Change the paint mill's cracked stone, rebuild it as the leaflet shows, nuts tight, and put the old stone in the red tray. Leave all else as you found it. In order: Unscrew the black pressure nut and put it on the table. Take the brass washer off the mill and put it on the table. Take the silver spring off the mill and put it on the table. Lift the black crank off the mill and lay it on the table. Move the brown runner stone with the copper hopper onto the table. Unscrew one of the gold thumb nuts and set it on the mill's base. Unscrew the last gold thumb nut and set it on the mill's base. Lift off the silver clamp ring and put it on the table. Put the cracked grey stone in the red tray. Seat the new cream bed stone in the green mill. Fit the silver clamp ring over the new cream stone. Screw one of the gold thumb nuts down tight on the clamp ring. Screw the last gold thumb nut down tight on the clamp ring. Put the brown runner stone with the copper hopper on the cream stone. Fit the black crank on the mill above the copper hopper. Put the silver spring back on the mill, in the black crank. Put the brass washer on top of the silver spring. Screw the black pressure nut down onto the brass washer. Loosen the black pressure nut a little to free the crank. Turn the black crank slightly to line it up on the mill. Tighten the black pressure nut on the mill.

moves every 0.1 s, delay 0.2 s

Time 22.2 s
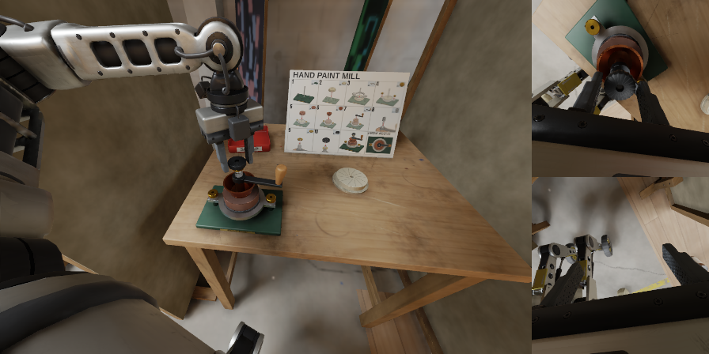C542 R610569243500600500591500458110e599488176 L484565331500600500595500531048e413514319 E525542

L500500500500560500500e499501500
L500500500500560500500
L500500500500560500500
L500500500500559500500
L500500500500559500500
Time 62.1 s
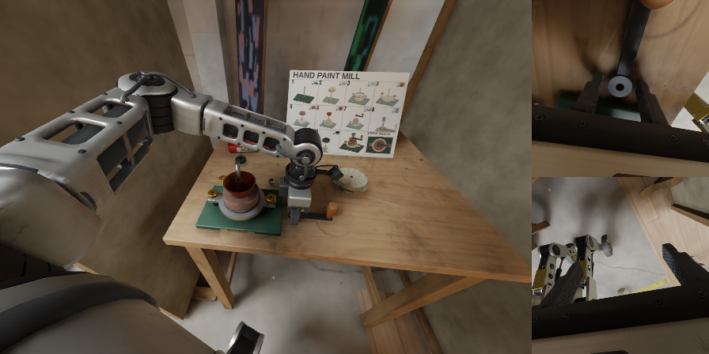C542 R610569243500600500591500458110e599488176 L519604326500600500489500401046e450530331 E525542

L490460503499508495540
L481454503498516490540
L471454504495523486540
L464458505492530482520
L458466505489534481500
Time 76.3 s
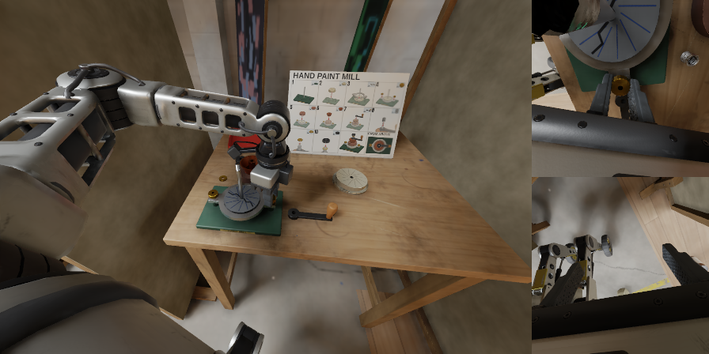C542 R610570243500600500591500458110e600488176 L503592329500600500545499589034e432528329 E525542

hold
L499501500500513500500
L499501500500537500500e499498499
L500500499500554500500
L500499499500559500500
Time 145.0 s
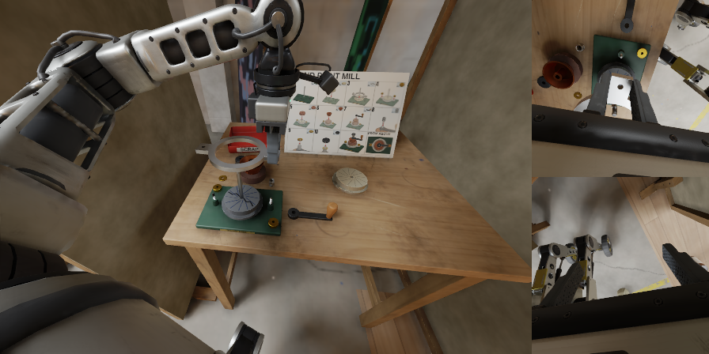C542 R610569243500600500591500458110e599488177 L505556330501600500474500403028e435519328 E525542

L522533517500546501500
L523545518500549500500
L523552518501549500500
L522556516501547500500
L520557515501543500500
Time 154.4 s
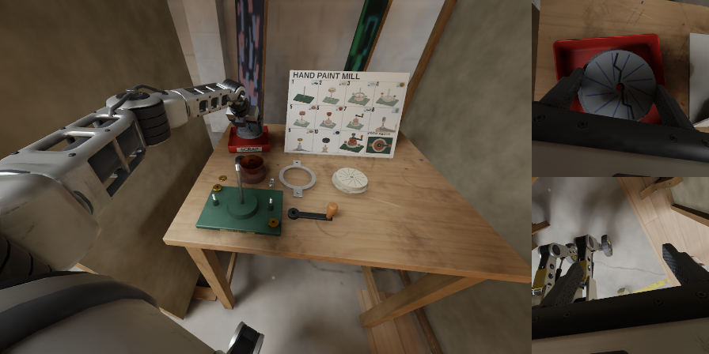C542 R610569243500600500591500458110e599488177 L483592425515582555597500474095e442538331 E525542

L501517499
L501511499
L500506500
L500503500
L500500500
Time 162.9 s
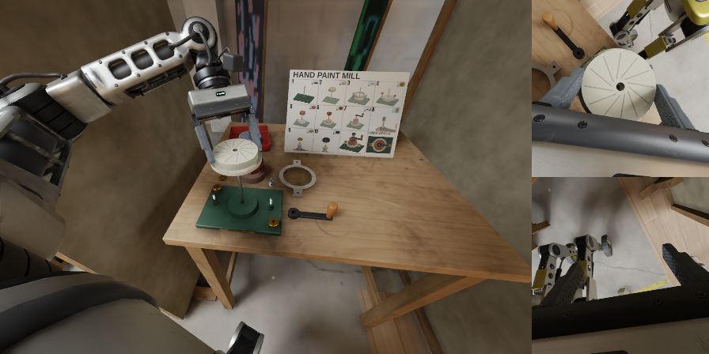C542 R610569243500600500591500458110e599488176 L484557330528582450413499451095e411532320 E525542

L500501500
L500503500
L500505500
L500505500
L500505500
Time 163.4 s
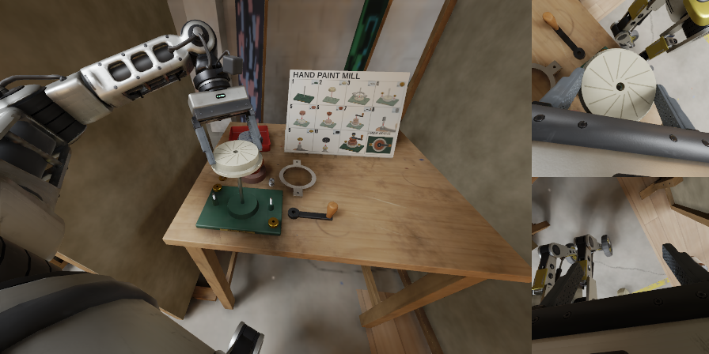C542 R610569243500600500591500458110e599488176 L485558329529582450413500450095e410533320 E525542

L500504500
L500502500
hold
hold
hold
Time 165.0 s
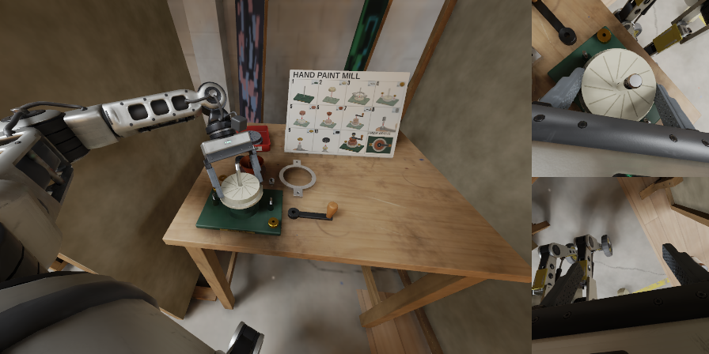C542 R610569243500600500591500458110e600488176 L485586329529582450413500450095e408542318 E525542

L500509500
L500504500
L500502500
L500501500
hold
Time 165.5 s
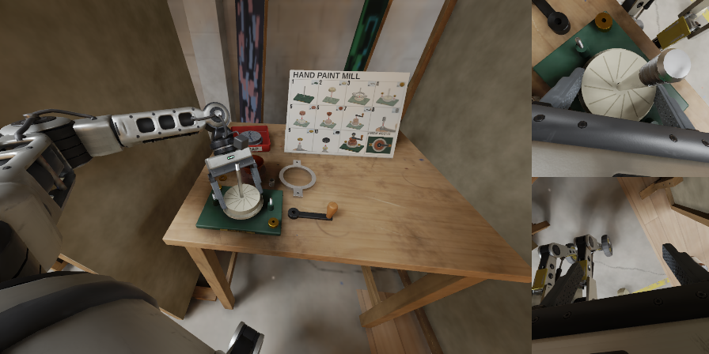C542 R610569243500600500591500458110e600488176 L485594329529582450413500450095e408543318 E525542

hold
L500501500500500500515
hold
hold
hold
L500497500
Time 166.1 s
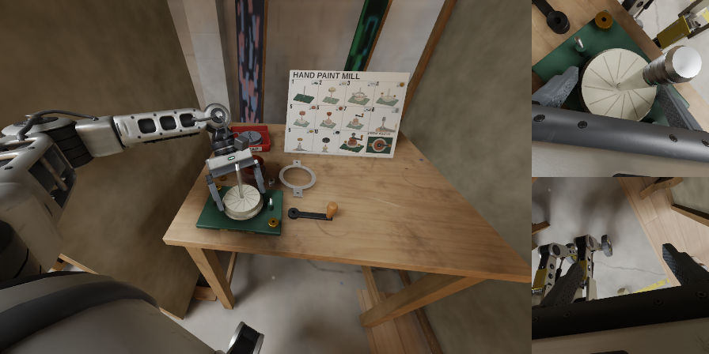C542 R610569243500600500591500458110e599488176 L485594329529582450413500450110e409543318 E525542

L500492500
L500482500
L500471500501500500500
L502459501501501500500
L504450501501502501500
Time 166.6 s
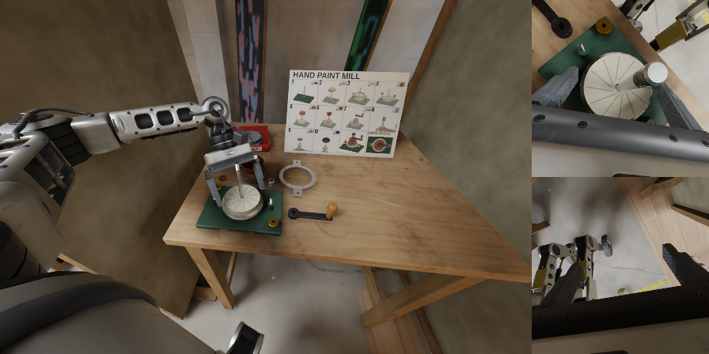C542 R610569243500600500591500458110e599488176 L485586329529582450413500450110e408541318 E525542

L509446503503504502460
Re500500499 L515447506506507503460e525478516
L523457508509511504460e536477519
L530472510512514505474e544478519
L536492513515516506500e549482517
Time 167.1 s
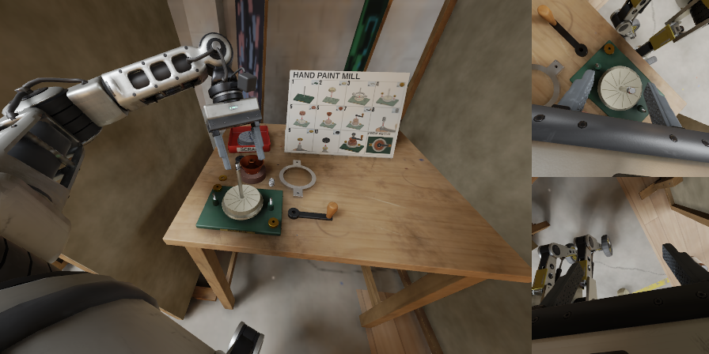C542 R610569243500600500591500458110e600488176 L491560332520587456408501460065e419531324 E525542

L542511516518519505500e550483513
L543526517519519504500e546490509
L540537517518518502500e539501506
L536546515516516501500
L531550513514514500500
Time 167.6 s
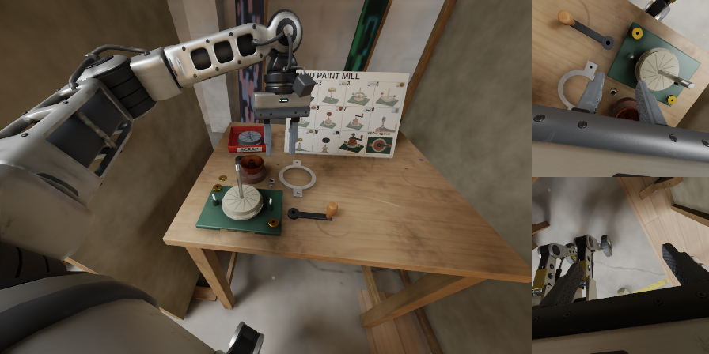C542 R610569243500600500591500458110e599488176 L513566340501598482400500492044e444525331 E525542

L525549510511511499500
L517544507507507498500
L509534504504504499500
L503523502
L501513500501500499500
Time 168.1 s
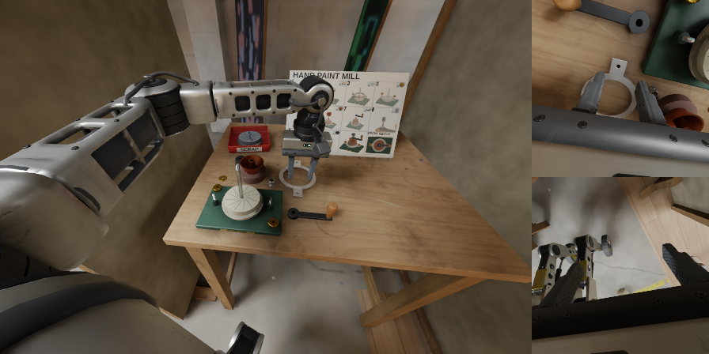C542 R610569243500600500591500458110e600488176 L525589345499600499400500510044e454534331 E525542

hold
hold
hold
L499506500
L499513500500501500500
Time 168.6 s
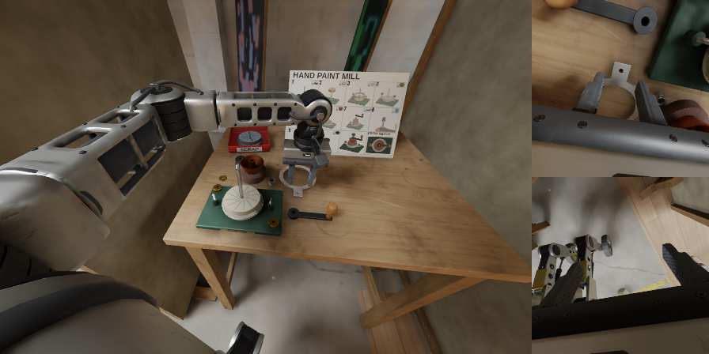C542 R610569243500600500591500458110e600488176 L525593345500600500401500510044e454535331 E525542

L499521500
L500525501
L500522500
L500514500501500500500
L500508500
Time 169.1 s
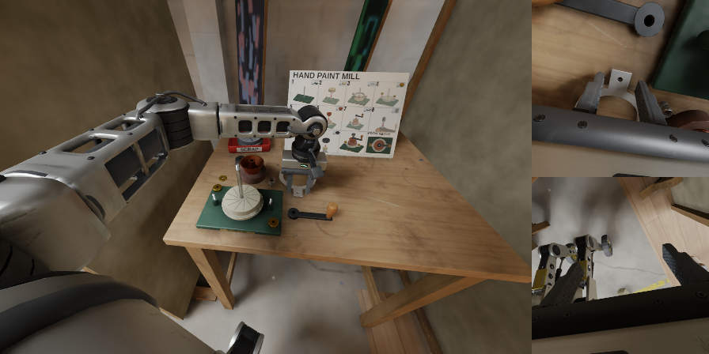C542 R610569243500600500591500458110e600488176 L525603345500600500401500511044e454540331 E525542

L500504500
L500502500
L500501500500500500472
hold
hold
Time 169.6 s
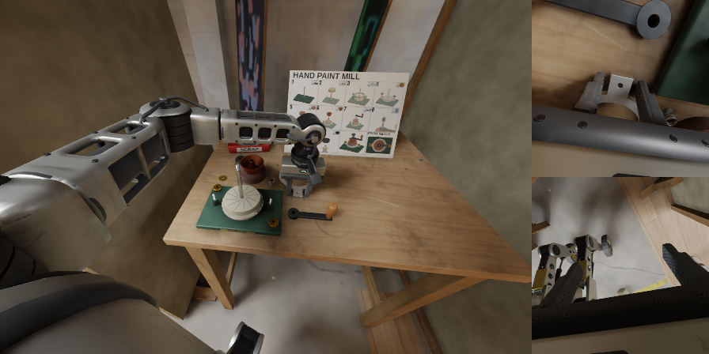C542 R610569243500600500591500458110e600488176 L525605345500600501401500511027e454541331 E525542

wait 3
L500496500
L499488499
L498475498500495500500
L495464496500488500500
L490454493500479500500
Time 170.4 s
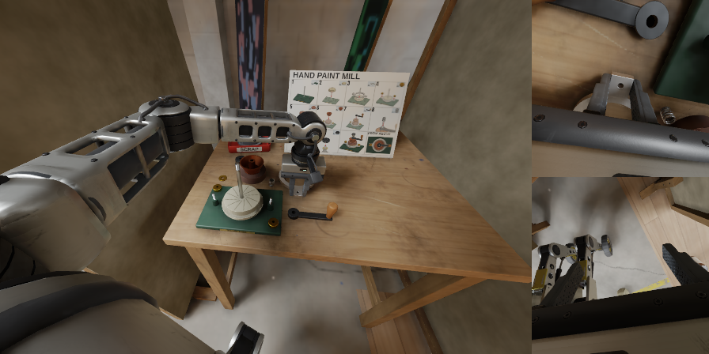C542 R610569243500600500591500458110e600488176 L524602344500600500401500510028e453539331 E525542

L485448489500470500500
L482446486500462500500
L480446484500457501500e482472497
L478449483500454501500e481470495
L477453483500452500500
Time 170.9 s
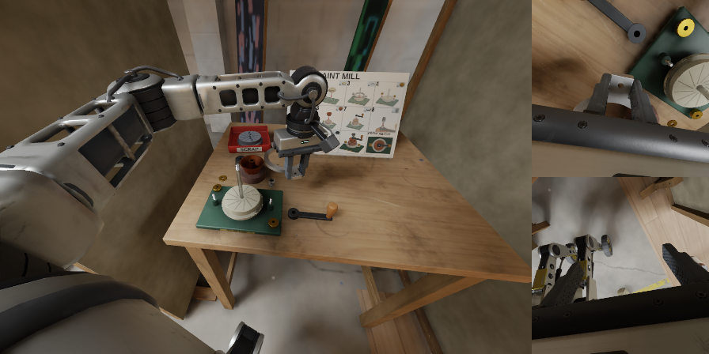C542 R610569243500600500591500458110e600488176 L517576339500600500409500458028e445526331 E525542

L478463483500454500500
L480474484500458501500
L484492488500466501500
L488509492500476500500
L493525495500487500500
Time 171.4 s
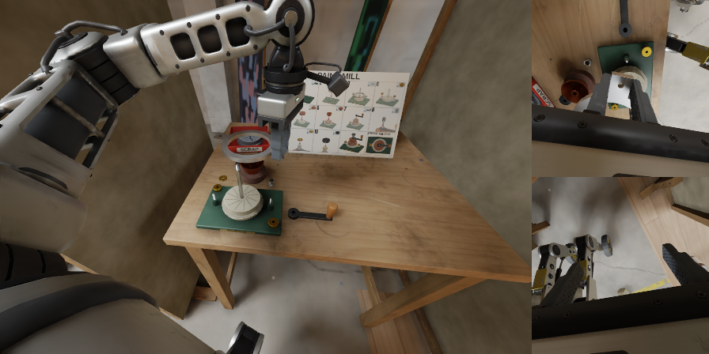C542 R610569243500600500591500458110e600488176 L506556330500600500471500404028e434517328 E525542

L497536498500495501500
L500541500
L500542500
L500540500e499514501
L500536500
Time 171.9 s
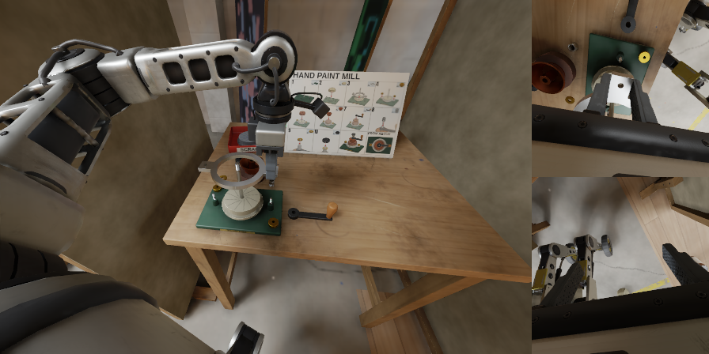C542 R610569243500600500591500458110e600488176 L503573329500600500488500401028e431526328 E525542

L500526500
L500516500
L500507499
hold
hold
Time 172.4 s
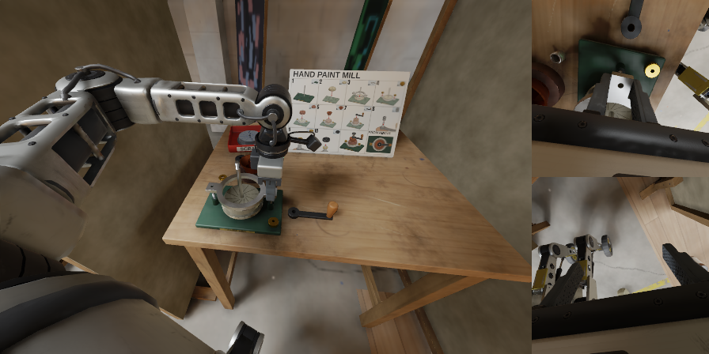C542 R610568243500600500591500458110e599488176 L503587328500600500488500401028e431530329 E525542

hold
L499500501
L499500501500498501500
L499502501
L500504500
L500505500
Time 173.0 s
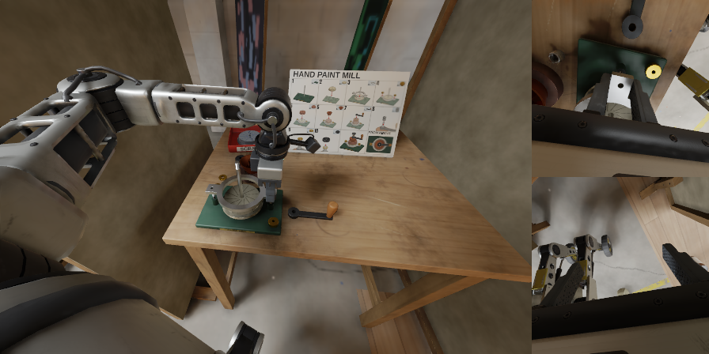C542 R610569243500600500591500458110e599488176 L503588329500600500489500401028e431530329 E525542

L500505499
L500505500
L500505500
L500505500
L500505500
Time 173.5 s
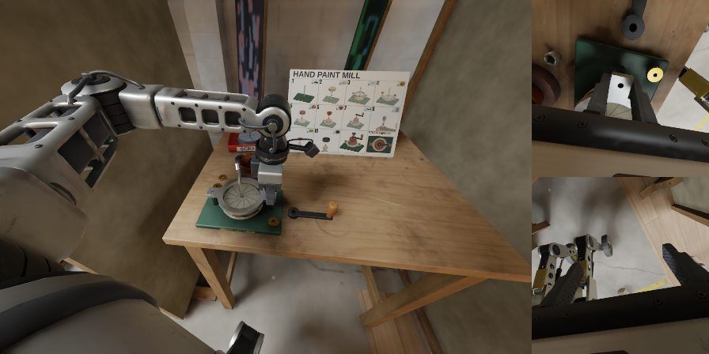C542 R610569243500600500591500458110e599488176 L503591329500600500489500401028e431531329 E525542

L500505500
L500505500
L500505500
L500505500
L500504500
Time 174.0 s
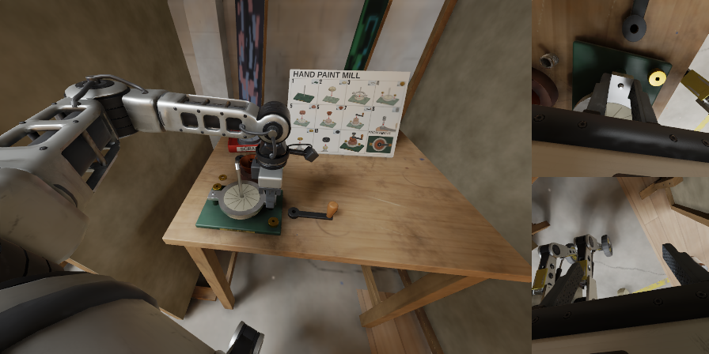C542 R610569243500600500591500458110e599488176 L503594329499600500489500401028e431533329 E525542

hold
hold
L500500500500500499516
hold
hold
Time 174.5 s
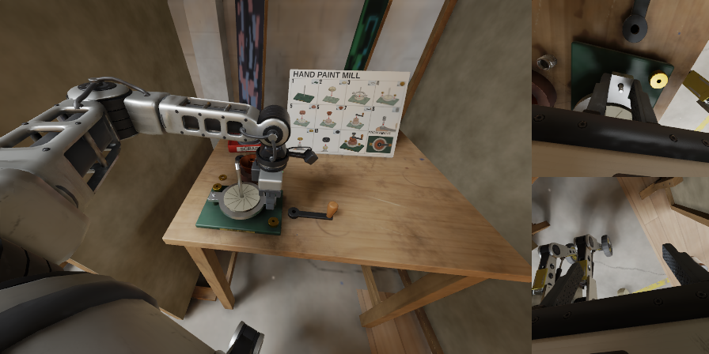C542 R610569243500600500591500458110e599488176 L503595329500600500489500401036e431533329 E525542

hold
L499498500
L499493500
L500484500500499500500
L499471501500497500500
L494459502500493501500
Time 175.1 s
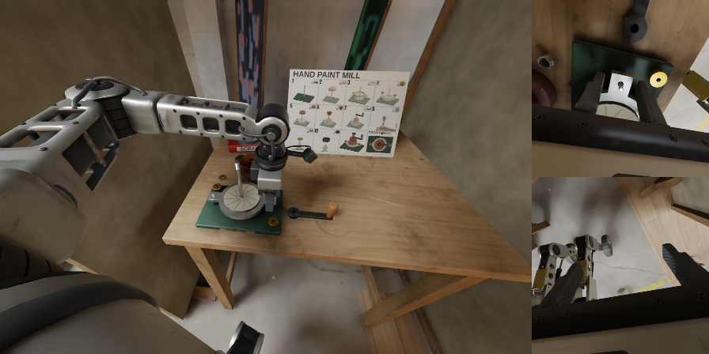C542 R610569243500600500591500458110e599488176 L503593329500600500490500401044e431532329 E525542

L486450506500484500500
L477448510499473500492e480476491
L468453514499461500500
L462462517500454500500
L458475518500450501500
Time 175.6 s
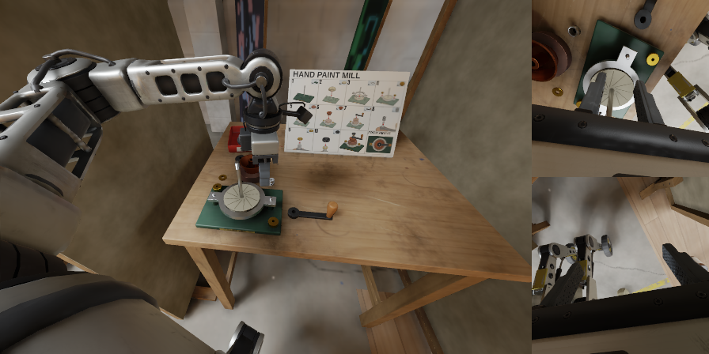C542 R610569243500600500591500458110e600488176 L495569332500600500522500402036e422522325 E525542

L457489518500449501500
L458506518500449500500
L461523517500452500500
L467540514500460501500
L476549511500470501500
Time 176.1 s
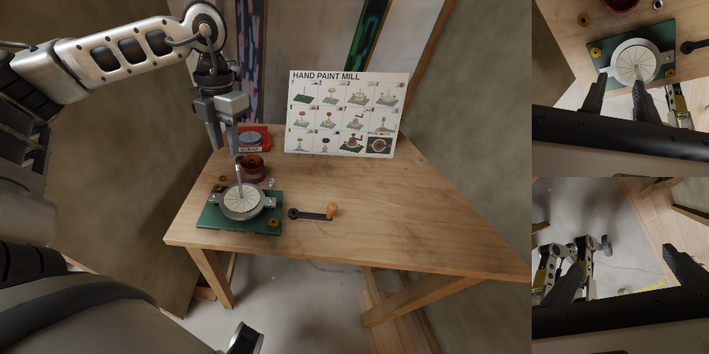C542 R610570243500600500591500458110e600488176 L473563342501600500592499461036e405525316 E525542

L486548507500482500500e490511492
L493541503500492500500
L497528501
L499517500500499500500
L500507500
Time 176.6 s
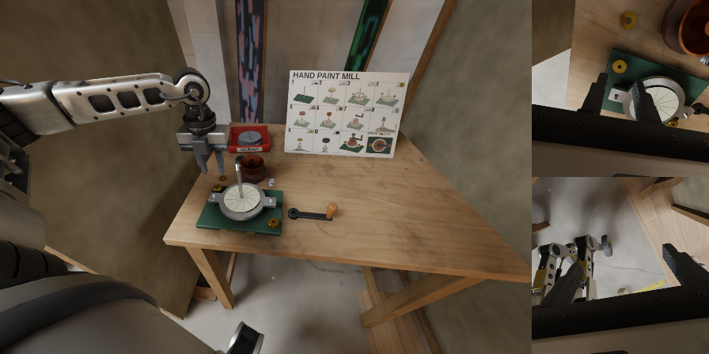C542 R610569243500600500591500458110e600488176 L463586346500600499600500500036e400531312 E525542

hold
hold
hold
L501504500
L501511500501501500500
L501518500
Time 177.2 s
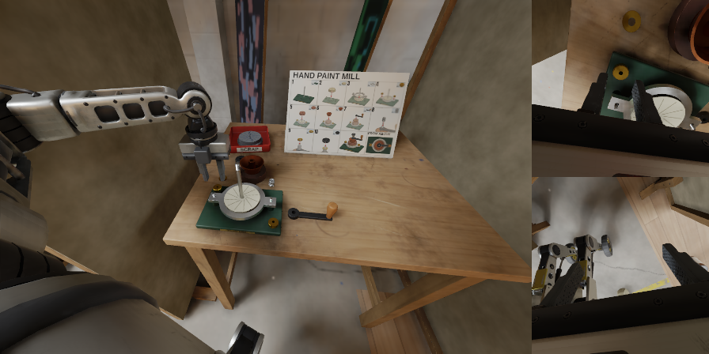C542 R610569243500600500591500458110e600488176 L463589346500600499600500500036e400531312 E525542

L500522499
L500519500
L500513500
L500507500
L500504500
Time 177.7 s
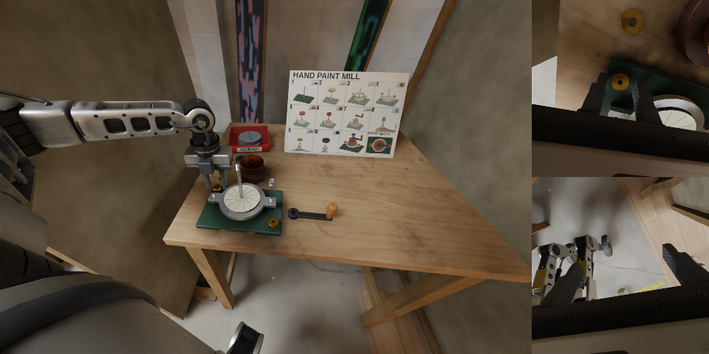C542 R610569243500600500591500458110e600488176 L463599346500600500600500499036e400534312 E525542

L500502500
hold
hold
L500500500500500500476
hold
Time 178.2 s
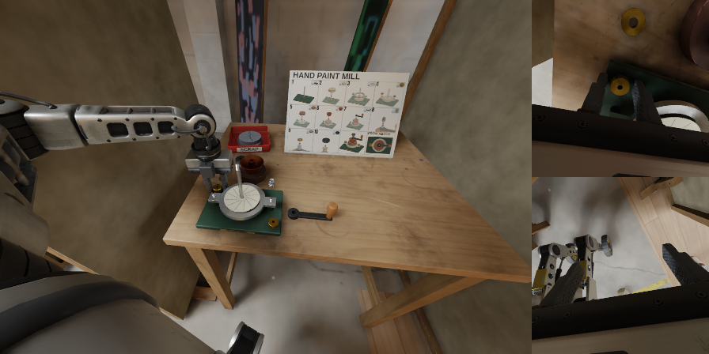C542 R610569243500600500591500458110e600488176 L463600346500600500600500499036e400534312 E525542

hold
hold
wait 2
L500494500
L500488499500498500500
L500482496500487500500
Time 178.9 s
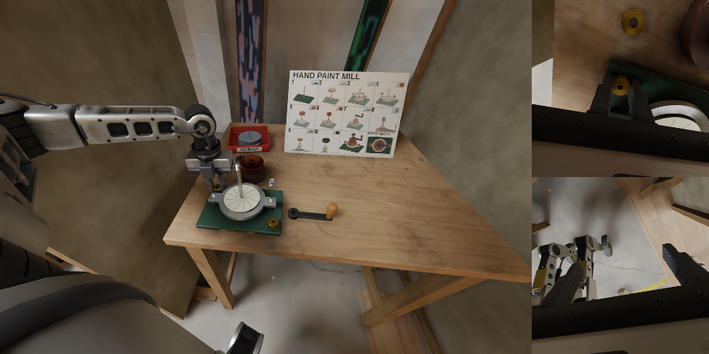C542 R610569243500600500591500458110e600488176 L463600346500600500600500499023e400534312 E525542

L501478492500474501500
L501479489500463501500
L501483486500456500500e497495496
L501488485500452500500e496494496
L502491485500451500500
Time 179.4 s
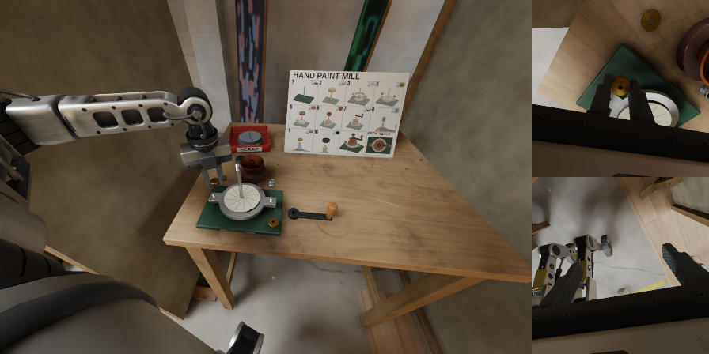C542 R610569243500600500591500458110e600488176 L464589341500600501587500550023e398532310 E525542

L502494485500452500500
L501496486499454500500
L501499489499464500500
L501503493500477500500
L500503496500489500500
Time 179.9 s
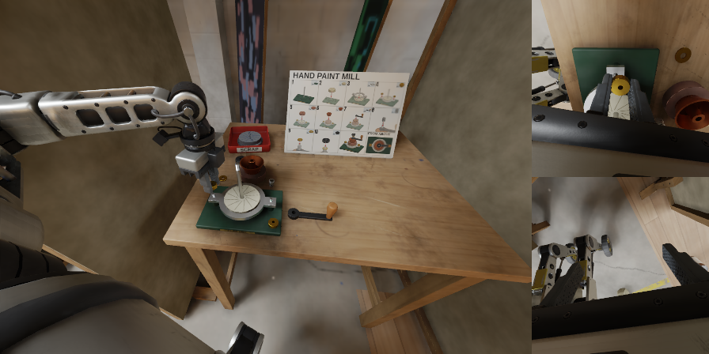C542 R610570243500600500591500458110e600488176 L465586334499600500521500598023e397531309 E525542

hold
hold
L500500501500500500500
hold
hold
L500501500500499499500
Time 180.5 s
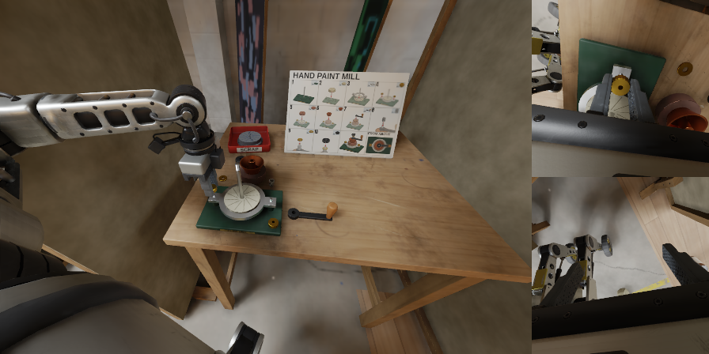C542 R610570243500600500591500458110e600488176 L464587333499600500511500599023e397531309 E525542

L500503500
L500505500
L500505500
L500505500
L500506500
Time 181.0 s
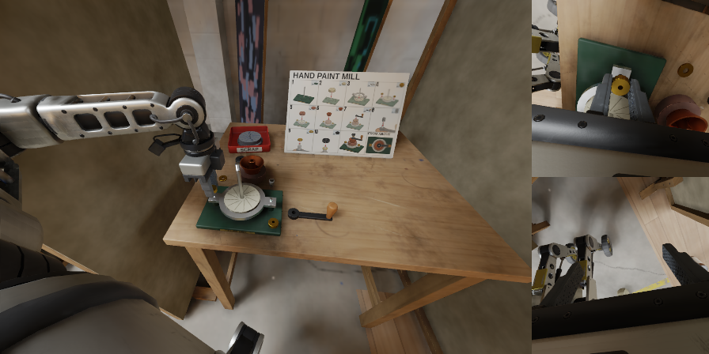C542 R610570243500600500591500458110e600488176 L465589333500600500511500599023e397532309 E525542

L500506500
L500505500
hold
hold
L501500501500525500500
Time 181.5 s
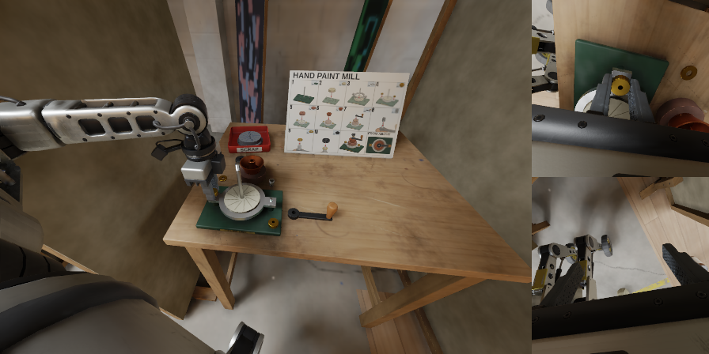C542 R610570243500600500591500458110e600488176 L464592333500600500511500599023e397533309 E525542

L501500501500550500500e501498500
L500500501500559499500
L500500501500560499500
L500500501500560500500
L501500501500560500500
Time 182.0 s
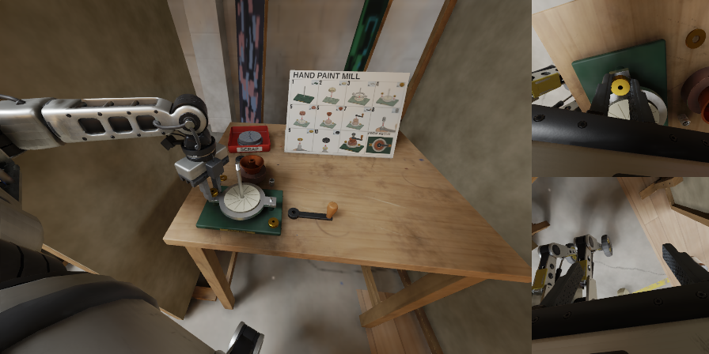C542 R610569243500600500591500458110e599488176 L464591333500600500572500569023e397532309 E525542

L501500501500560499500e500497499
L501500501500560499500
L501500501500560500500
L501500501500560499500
L501500501500559499500
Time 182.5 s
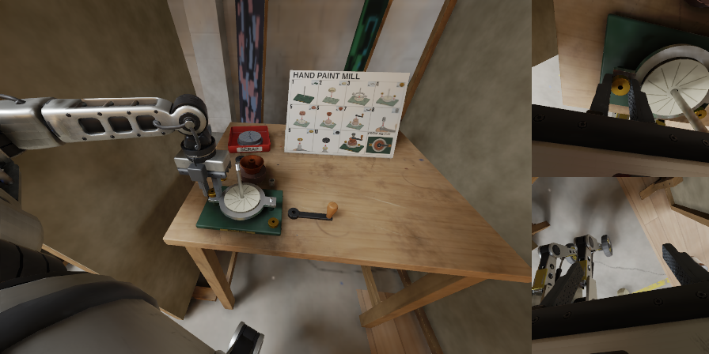C542 R610569243500600500591500458110e600488176 L464591333500600500593500464023e397532309 E525542

L501500501500559500500
L501500501500560499500e500497499
L501500501500560499500
L501500501500560500500
L501500501500560500500
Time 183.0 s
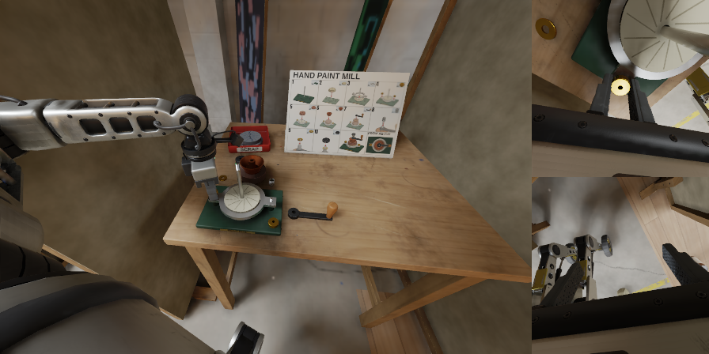C542 R610569243500600500591500458110e600488176 L464592333500600500509500400023e397532309 E525542

L501500500500560499500
L501500500500560500500
L501500500500560500500e501498500
L501500501500559500500
L501500500500559500500
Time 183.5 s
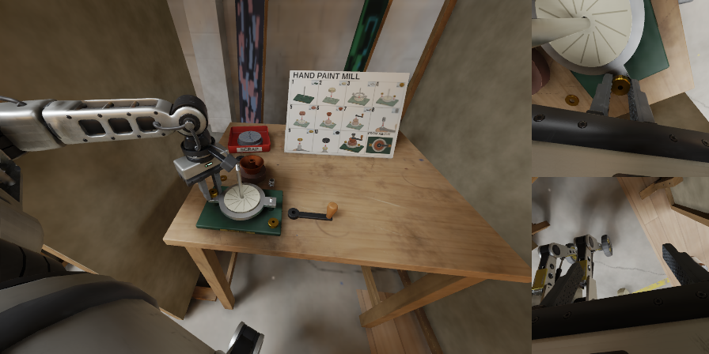C542 R610569243500600500591500458110e600488176 L464592333500600500414500450023e397532309 E525542

L501500500500560500500
L501500500500560500500
L501500500500557500500e501498500
L501500500500541500500
L501500501500522500500
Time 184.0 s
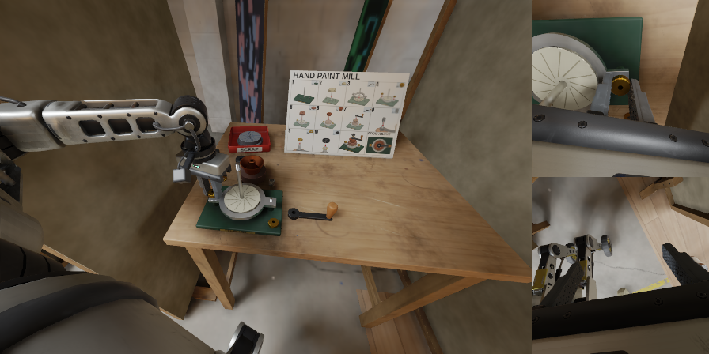C542 R610570243500600500591500458110e600488176 L465592333500600501417500555023e397532309 E525542

L500500501500509500500
L500500500500503500500
hold
hold
L501500501500500500512
